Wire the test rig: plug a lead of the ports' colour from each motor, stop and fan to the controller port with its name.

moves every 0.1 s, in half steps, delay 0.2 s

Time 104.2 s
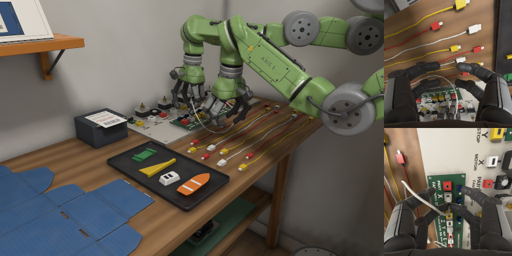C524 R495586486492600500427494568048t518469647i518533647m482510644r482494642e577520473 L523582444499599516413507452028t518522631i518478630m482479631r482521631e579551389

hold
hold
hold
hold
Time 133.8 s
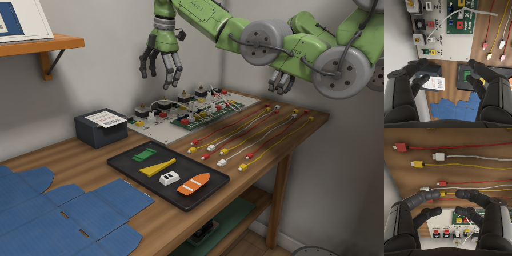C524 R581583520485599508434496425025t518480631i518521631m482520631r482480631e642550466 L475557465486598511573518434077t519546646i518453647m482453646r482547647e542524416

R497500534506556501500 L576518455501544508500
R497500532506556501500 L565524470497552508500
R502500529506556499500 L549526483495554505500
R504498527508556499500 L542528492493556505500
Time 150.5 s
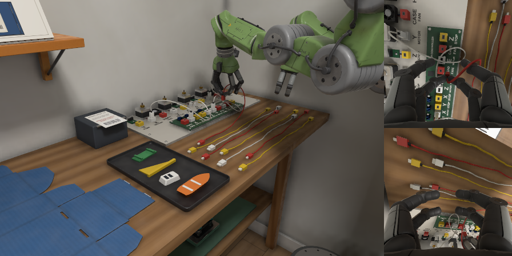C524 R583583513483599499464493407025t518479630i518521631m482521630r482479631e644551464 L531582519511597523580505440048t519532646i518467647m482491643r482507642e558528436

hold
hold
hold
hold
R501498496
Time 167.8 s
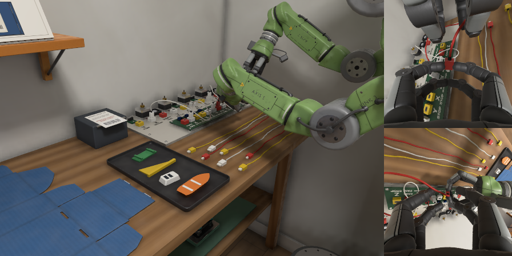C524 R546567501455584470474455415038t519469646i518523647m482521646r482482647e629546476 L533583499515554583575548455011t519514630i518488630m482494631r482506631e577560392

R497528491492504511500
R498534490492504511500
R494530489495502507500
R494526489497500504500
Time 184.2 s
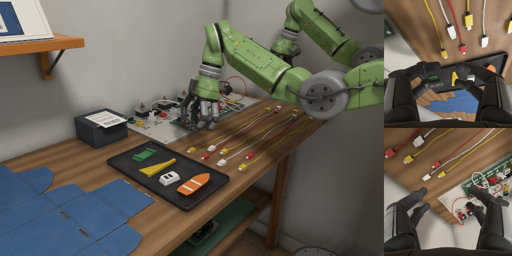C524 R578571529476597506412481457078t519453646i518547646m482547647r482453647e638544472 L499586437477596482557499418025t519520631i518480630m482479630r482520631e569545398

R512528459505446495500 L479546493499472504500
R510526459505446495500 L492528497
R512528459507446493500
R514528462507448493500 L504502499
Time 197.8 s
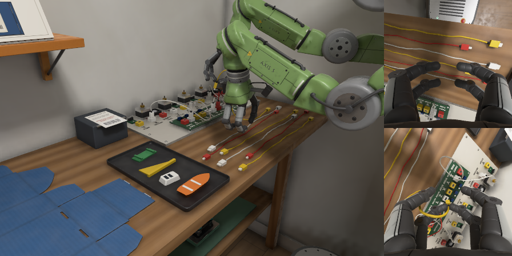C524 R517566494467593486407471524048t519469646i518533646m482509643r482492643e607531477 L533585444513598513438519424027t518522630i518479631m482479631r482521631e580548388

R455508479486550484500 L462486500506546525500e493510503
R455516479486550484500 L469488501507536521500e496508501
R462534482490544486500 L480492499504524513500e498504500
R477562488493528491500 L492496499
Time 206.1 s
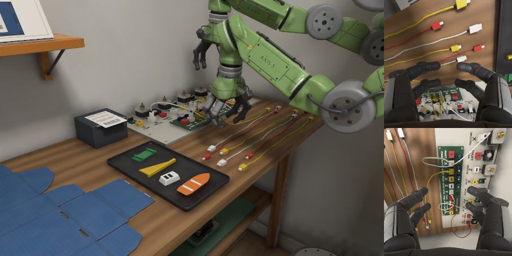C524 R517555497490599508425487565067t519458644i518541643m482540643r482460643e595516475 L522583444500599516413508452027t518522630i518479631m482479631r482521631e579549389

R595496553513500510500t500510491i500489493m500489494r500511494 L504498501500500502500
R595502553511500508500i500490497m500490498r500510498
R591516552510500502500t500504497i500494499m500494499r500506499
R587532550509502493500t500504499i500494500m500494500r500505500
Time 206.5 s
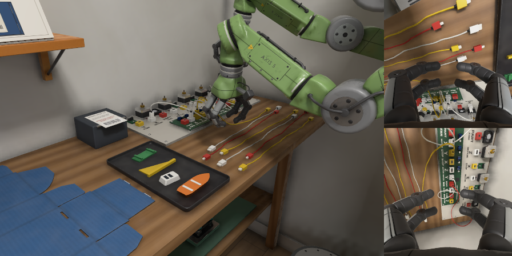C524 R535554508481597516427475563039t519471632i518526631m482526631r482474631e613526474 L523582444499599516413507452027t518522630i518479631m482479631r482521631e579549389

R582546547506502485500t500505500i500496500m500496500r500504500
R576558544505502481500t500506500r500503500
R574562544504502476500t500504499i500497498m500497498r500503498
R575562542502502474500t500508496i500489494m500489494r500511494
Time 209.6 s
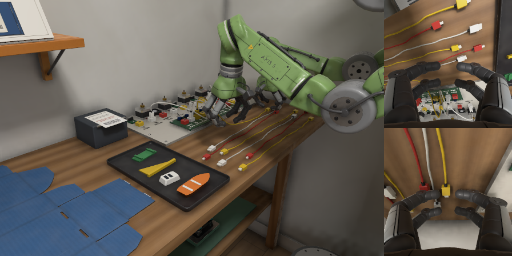C524 R579602533520595524424500565024t519479630i518520630m482520631r482480630e629549474 L523582445499599516413507452027t518522630i518479631m482479631r482521631e579549389

R493506507
R495508503t500501500
R500510500
R502510498
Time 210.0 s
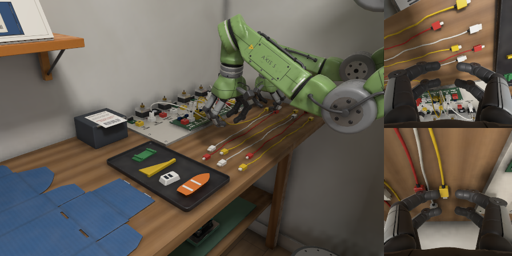C524 R577602535520595524424500565025t519479630i518520630m482520631r482480630e627548476 L523582444499599516413507452027t518522630i518479631m482479631r482521631e579549389

Rt500501501
hold
Rt499499502
hold
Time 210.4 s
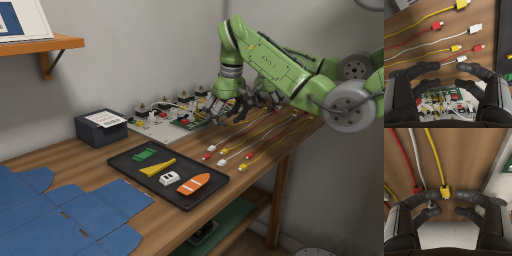C524 R576603535520595523424500565022t519482629i518520630m482520631r482480630e626548476 L523583444499599516413507452027t518522630i518479631m482479631r482521631e579549389

Rt500503501i500495500m500495500r500505500
R504502499
Rm500495500
R502500498500500500500t500502500i500496500m500495500r500505500
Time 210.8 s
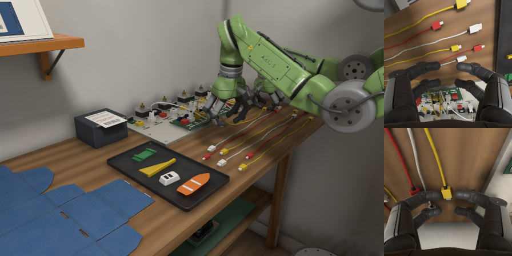C524 R577603535520595523424500565021t518482630i518519630m482519631r482481630e627549476 L523583445499599516413507452027t518522630i518479631m482479631r482521631e579549389

Rt500502500i500496500m500495500r500505500
Rt500498500i500501500m500495500r500505500
Ri500501500m500495500r500505500
Rm500495500r500505500 Lt500501505i500507503m500507503r500494503
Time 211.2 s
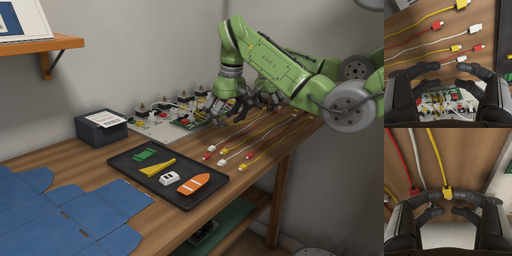C524 R577603535520595523424500565012t518486630i518515630m482512631r482488630e627549476 L523582445499599516413507452027t518522630i518479631m482479631r482521631e579549389

Rm500495500r500505500 Lt500498507i500508503m500508503r500492503
Rm500496500r500505500 Li500508503m500508503r500492503
Rt500503499i500497499m500497498r500503498 Lt500498503i500506503m500508503r500491503
Rt500505499i500494498m500495496r500504497 Lt500500502i500502504m500504504r500492503
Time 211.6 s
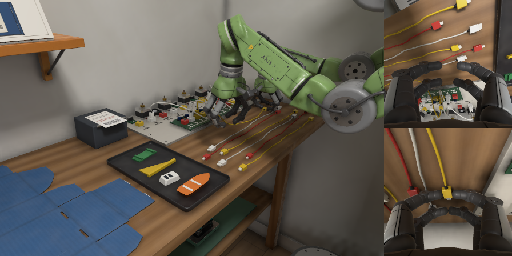C524 R577604535520595523424500565015t518484630i518515630m482507631r482493631e627549476 L523582445499599516413507452021t518521636i518485634m482485634r482516634e579549389

Rr500504497 Li500499504m500501504r500496503
Rt500504499m500495497 Lt500501502i500497505m500497505r500501504
Ri500494498r500505497 Lt500501502i500496505m500496505r500504505
Li500496505m500495505r500504505
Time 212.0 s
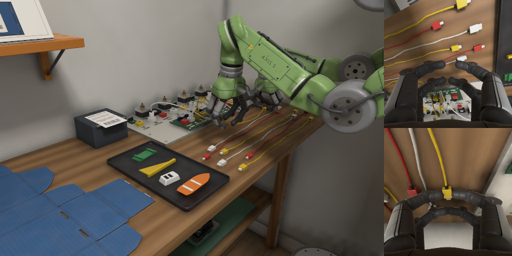C524 R577604535520595523424500565011t518486630i518514630m482506630r482494630e627549476 L523582445499599516413507452018t518521639i518487638m482489638r482509638e579549389

Rm500494497 Lt500501501i500495504m500494504r500504504
Rt500504498 Lt500505503i500494504m500494504r500505504
Ri500493497r500506497 Lt500510506
Lr500503502
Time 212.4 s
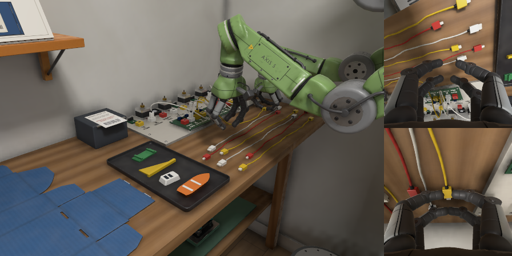C524 R577604535520595523424500565011t518487630i518514630m482506630r482494630e627549476 L523582445499599516413507452025t518522641i518481645m482482645r482514644e579549389

Rm500494497
R502492500t500505498m500493496 L503492509504500499500
R502480500i500492496 L503484519507500495500
R499452496497500506500 L505474533511500492500
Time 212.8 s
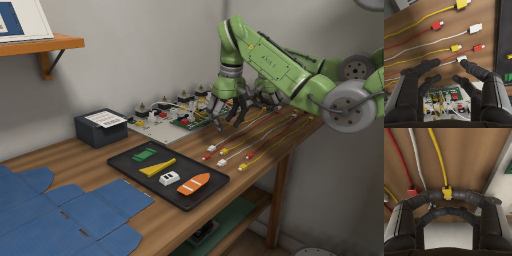C524 R577603535520595523424500565011t518487630i518514630m482506630r482494630e627549476 L523582445499599516413507452038t518531647i518478647m482479647r482517646e579549389

R493424491494498513500 L507464546516500488500
R488406486490498523500i500491496m500492496r500508496 L508458552518500489500
R483402481488496528500t500506497i500490495m500491495r500509495e510474502 L510458552518500489500
R470414469482496536500t500507497i500489494m500490494r500510494e510490502 L510458552518500487500e472490522
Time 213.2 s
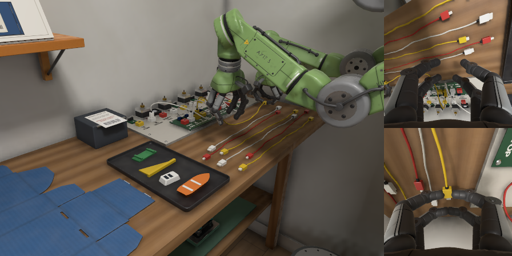C524 R576595534516596522424498565010t518487630i518514630m482506630r482494630e628545475 L524578452505597523413515453038t518531647i518477647m482479647r482518646e576546392

R456436455479494543500t500507496i500488493m500489493e515500496 L508460554518502487500e472494522
R446462445476494549500e522510489 L506460554518502487500
R438482440476494551500 L508460552518500487500
R435498435476494551500 L511464550518500489500
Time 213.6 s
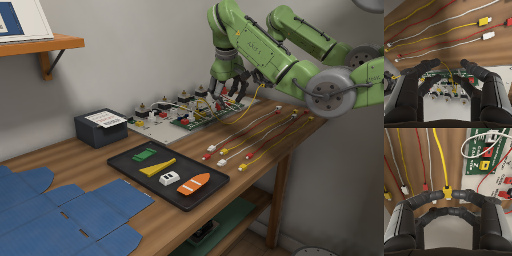C524 R567576526486599509424483563010t518487630i518513630m482505630r482494630e632543474 L526568465515592537415531457038t518531647i518477647m482479647r482518646e569543397

R434508431476494551500 L511470548516500490500
R432516429476494551500 L512488540511500492500
R430522431476492551500 L512504530509500495500
R428528430476492551500 L511518520
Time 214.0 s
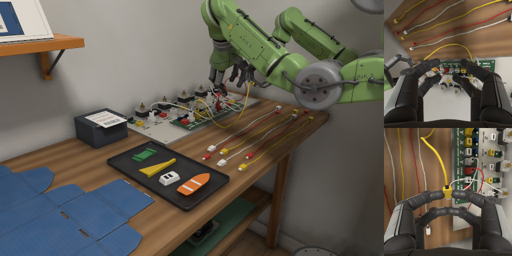C524 R553576512452587493430467564010t518487630i518514630m482505630r482494630e638549469 L528561476522586546418542461038t518531647i518477647m482479647r482518646e566541401

R430530431478494549500 L510522512
R440526440481496542500 L509520505
R456520455487498532500 L508516503
R476512474491498519500
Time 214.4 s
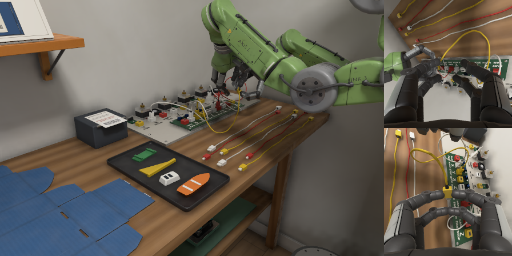C524 R537581498427564478440455567010t518487630i518514630m482505630r482494630e642557465 L530565480524584549419545462038t518531647i518477647m482479647r482518646e567544401

R492506489
hold
R500502498500500502500 L502500498
hold
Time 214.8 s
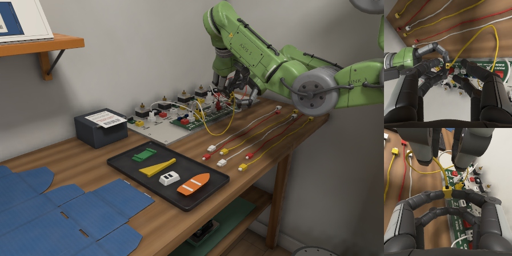C524 R532583493420554474445452568010t518487630i518514630m482505630r482494630e643559464 L531566480523584549419545462038t518531647i518477647m482479647r482518646e567545401

hold
R502498500 L504506501504498499500
L508516503506496499500
L511526506509494497500
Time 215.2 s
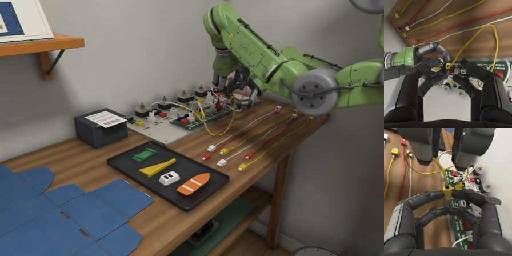C524 R532583493420554474445452568010t518487630i518514630m482505630r482494630e643559464 L531567480523584549419545462038t518531647i518477647m482479647r482518646e567546401

L515532508510494498500
L515532508508494499500
L511526510
L507518507
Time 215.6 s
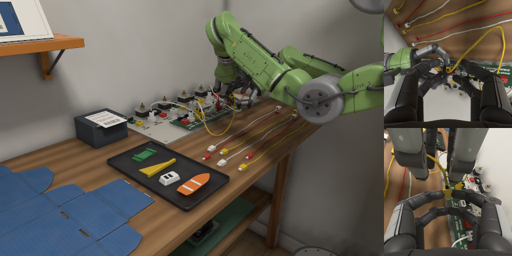C524 R532583493420554474445452568010t518487630i518514630m482505630r482494630e643559464 L533573482523580555421549462038t518531647i518477647m482479647r482518646e571551398

L505512505
L504506503
hold
hold
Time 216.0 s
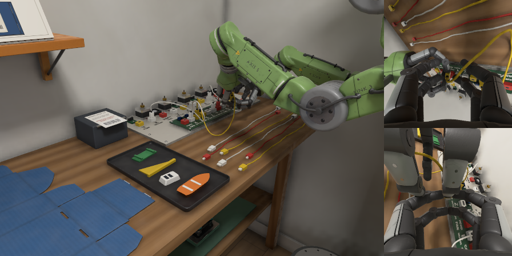C524 R532583493420554474445452568010t518487630i518514630m482505630r482494630e643559464 L534576484522580556422549461038t518531647i518477647m482479647r482518646e572552397

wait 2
Lm500514497r500482493
Lm500519493r500481492
Lm500519493r500481491
Lm500518491r500483490
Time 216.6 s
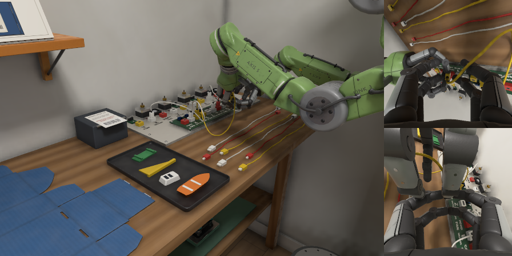C524 R532583493420554474445452568010t518487630i518514630m482505630r482494630e643559464 L534576484522580556422549461038t518531647i518477647m482485645r482509643e572552397

Lm500518491
hold
hold
hold
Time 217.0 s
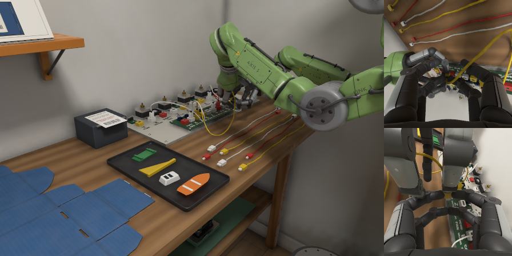C524 R532583493420554473445452568010t518487630i518513630m482505630r482494630e643559464 L534576484522580556422549461038t518531647i518477647m482489644r482506642e572552397

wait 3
Rt500506497m500490494
Rt500503499i500494497m500495497r500505497
Rt500499500i500499500m500499500r500501500
Ri500501500m500501500r500499500
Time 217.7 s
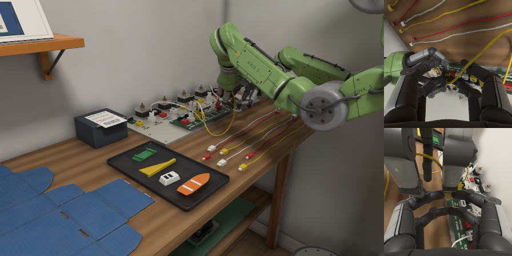C524 R532583493420554473445452568010t518487630i518514630m482505630r482494630e643559464 L534576484522580556422549461038t518531647i518477647m482489644r482506642e572552397

Rt500498500i500502500m500502500r500498500
Rt500498500i500502500m500502500r500498500
Rt500497500i500503500m500503500r500497500
Rt500492501i500508500m500513500r500488500
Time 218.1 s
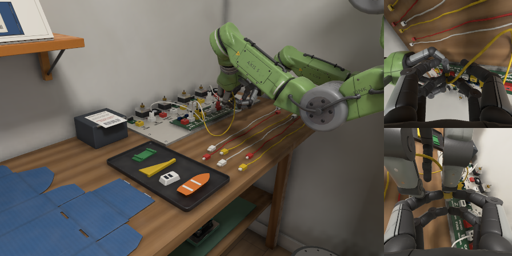C524 R532583493420554473445452568014t518485630i518516631m482508631r482492630e643559464 L534576484522580556422549461038t518531647i518477647m482489644r482506642e572552397

Rt500494500i500506500r500488500
Rt500497500i500503500m500510500
hold
hold
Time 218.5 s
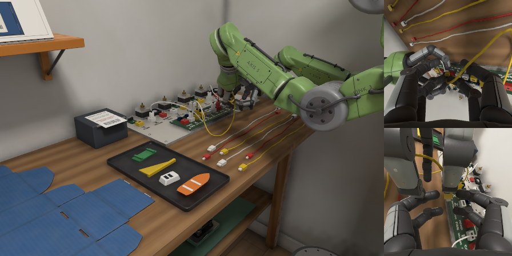C524 R532583493420554473445452568027t518478630i518522631m482519631r482481630e643559464 L534576484522580556422549461038t518531647i518477647m482489644r482506642e572552397

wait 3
R510494502
R521484505
R543478507503494496500
R566476502507486493500
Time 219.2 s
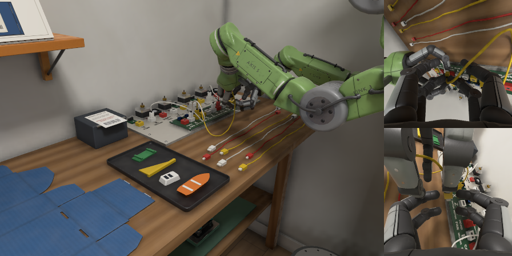C524 R533582494420554474445452568027t518479630i518522631m482521631r482479631e644559463 L534576484522580556422549461038t518531647i518477647m482489644r482506642e572552397

R580490492510472487500 L495494503498494498500
R580508478515460480500 L486486514495484495500
R578520469518452476500 L469474528491472491500
R576522469520450475500 L456466538488460486500e463482543
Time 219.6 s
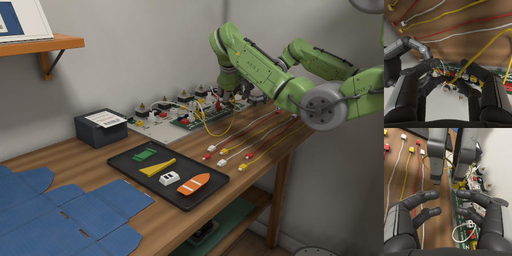C524 R547579493428560467434452557027t518479630i518522631m482521631r482479631e647556461 L534576485522580556424549458038t518531647i518477647m482489644r482506642e570551399

R573522475520450477500 L449462541485452481500e458478552
R571518485523450479500e493486507 L447462540485448481500e458470550
R568516494525448482500e495498505 L443468530484450483500e463462543
R564514506527448484500 L439478517484450483500
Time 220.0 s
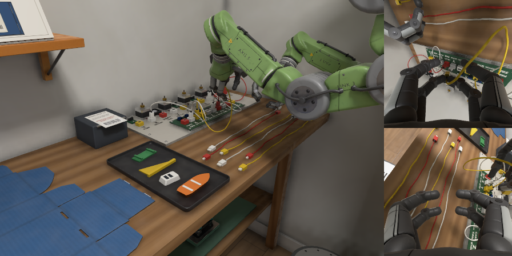C524 R563584487452576456412459524027t518479630i518522631m482521631r482479631e646552462 L524569493515584553445551434038t518531647i518477647m482489644r482506642e562546409

R558508517528450486500 L433486502486450484500
R555506525530450490500 L427494489486450484500
R548502530529450494500 L422500480484450483500
R541500535531450497500 L420504478484450483500
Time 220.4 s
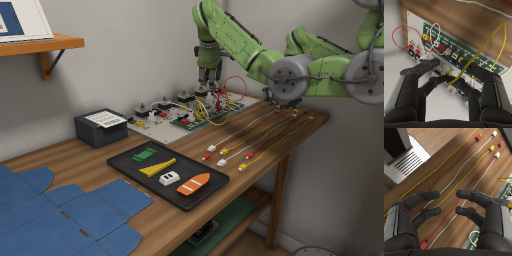C524 R576587490476588460407467484027t518479630i518522631m482521631r482479631e645550463 L510566496507588547479548414038t518531647i518477647m482489644r482506642e554539415

R533498537533450499500 L421506476484450483500
R522494540532450503500 L421504476484450483500
R510490540529452507500 L423504476486450484500
R500486540529452508500 L423504476486450484500
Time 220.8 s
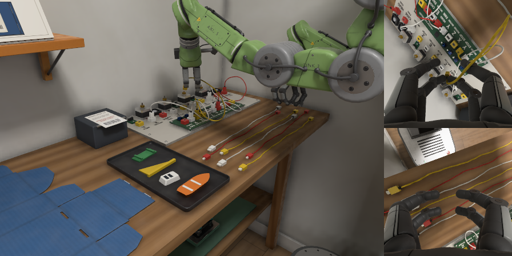C524 R585587498489596474420476446027t518479630i518522631m482521631r482479631e645549463 L493567491504592538518537409038t518531647i518477647m482489644r482506642e545531419

R494484540529452510500 L421504476484450483500
R490484541526452512500 L418504477484450485500
R490486537523458512500 L419510475484450485500
R493488529519468511500e493516507 L423518476484452483500e432460522
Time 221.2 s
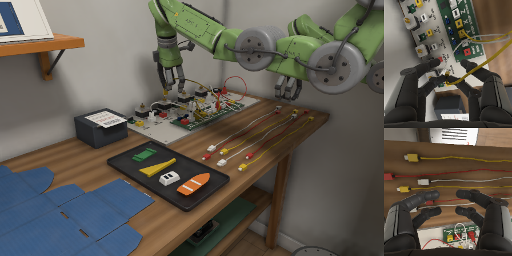C524 R585585506489599489441484421027t518479630i518522631m482521631r482479631e644552464 L478568487504595530549525416038t518531647i518477647m482489644r482506642e536525422

R497490518513480508500e500504502 L440540481488462488500e445490518
R499494506506492503500e500498500 L465568489495478495500e470522510
L489570494498490500500
L500544498
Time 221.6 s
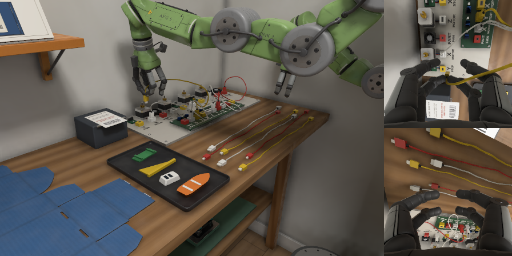C524 R582582513483599499464493407027t518479630i518522631m482521631r482479631e643555465 L461575482507598520577508437038t518531647i518477647m482489644r482506642e521519427

L504520501
hold
hold
hold
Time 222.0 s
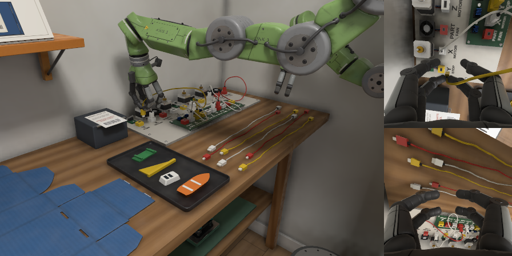C524 R583582513483599499464493407027t518479630i518522631m482521631r482479631e643555465 L461583481507598520579507439038t518531647i518477647m482489644r482506642e521521427

R502500498
hold
L500500500
L493504505502502500500
L486508512502506500500
L482512513502508500500
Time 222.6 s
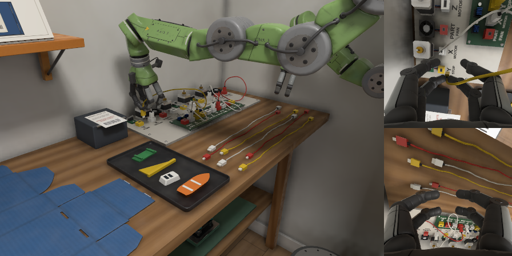C524 R583582513483599499464493407027t518479630i518522631m482521631r482479631e643555465 L460584482506598520579508439038t518531647i518477647m482489644r482506642e521522427

L484510514502506500500
L491508507
hold
L502502498
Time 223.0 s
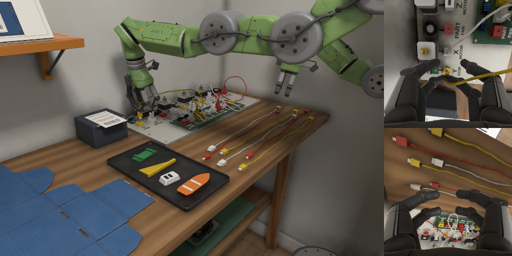C524 R583583513483599499464493407027t518479630i518522631m482521631r482479631e643555465 L456587485508597521576508435038t518531647i518477647m482489644r482506642e516517430

hold
hold
L502498498
hold
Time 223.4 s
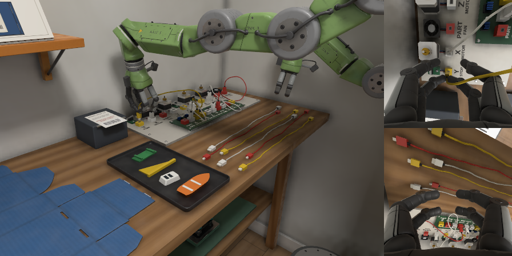C524 R583582513483599499464493407027t518479630i518522631m482521631r482479631e643555465 L456587485507597521576508435038t518531647i518477647m482489644r482506642e516518430

hold
hold
hold
L505498497
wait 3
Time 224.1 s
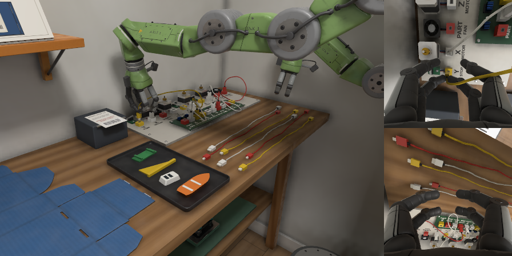C524 R583582513483599499464493407027t518479630i518522631m482521631r482479631e643555465 L456587485507597521576509436038t518531647i518477647m482489644r482506642e516518430

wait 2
L504498499500502502500
L506498499498504502500
L506498501498506502500
L504498501
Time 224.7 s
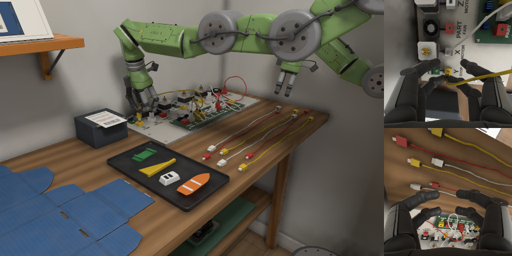C524 R583582513483599499464493407027t518479630i518522631m482521631r482479631e643555465 L457587485507598521575509434038t518531647i518477647m482489644r482506642e517518430

L502502498
L503504496
L503504496
L503506496
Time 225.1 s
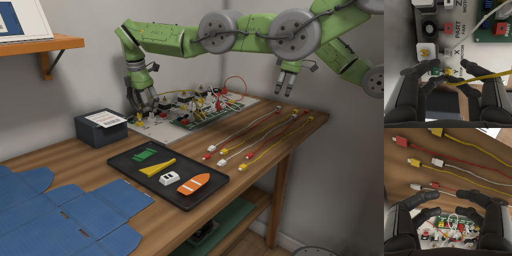C524 R583582513483599499464493407027t518479630i518522631m482521631r482479631e643555465 L457588485507598520574509433038t518531647i518477647m482489644r482506642e517518430

L503506496
hold
hold
hold
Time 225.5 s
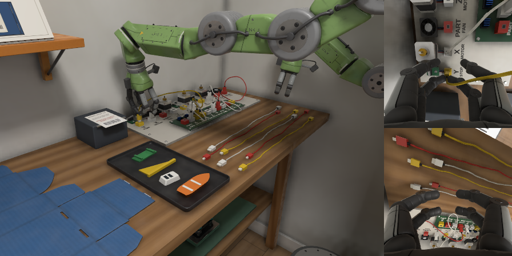C524 R583582513483599499464493407027t518479630i518522631m482521631r482479631e643555465 L457589485507598520574509433038t518531647i518477647m482489644r482506642e517519430

L502510498500494500500
L504518499500490500500
L508524499
L510530498
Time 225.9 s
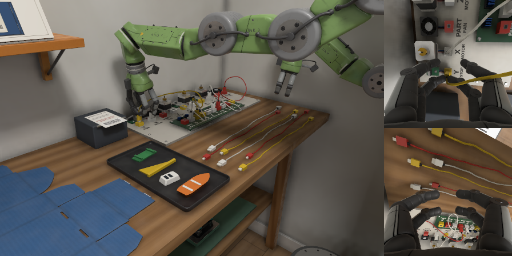C524 R583582513483599499464493407027t518479630i518522631m482521631r482479631e643555465 L456590485506598521576509436038t518531647i518477647m482489644r482506642e517520430

L511530496
L511530496
L511530496
hold
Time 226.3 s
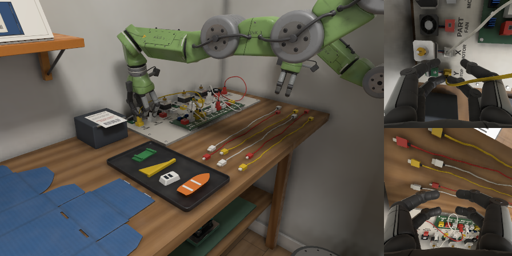C524 R583582512483599499464493407027t518479630i518522631m482521631r482479631e643555465 L457592485504598521577510436038t518531647i518477647m482488643r482505641e518521430

hold
L507516497
L502504498
L502498498
L504494499
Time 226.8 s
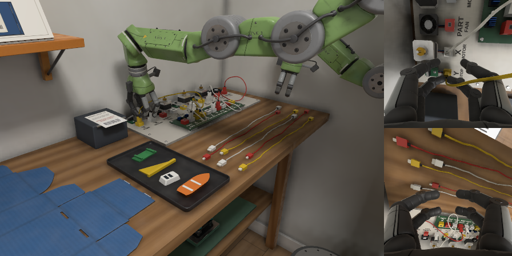C524 R583583513483599499464493407027t518479630i518522631m482521631r482479631e643555465 L457592485504598520576510436038t518531647i518477647m482488643r482505641e517520430

hold
L504496499
hold
hold
